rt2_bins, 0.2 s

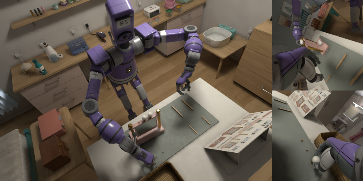R 628 -263 45, 1 0 -100, 87 50 0, 19, tips 15 30 124, 24 64 125, 6 65 125, -10 40 63. L 473 173 232, 47 -2 -88, 17 98 7, 34, tips 15 -22 125, 24 -71 126, 7 -71 125, -10 -40 66. Base. Camera 935 -371 1087, -60 26 -75, 55 82 -15

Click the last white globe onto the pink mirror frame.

0 128 128 133 128 129 127 245 128 128 128 128 127 128 128 127 128 128 128 127 128 128 128 128 128 128 165 128 128 128 128 128 128 128 128 128 128 128 128 128 128 128
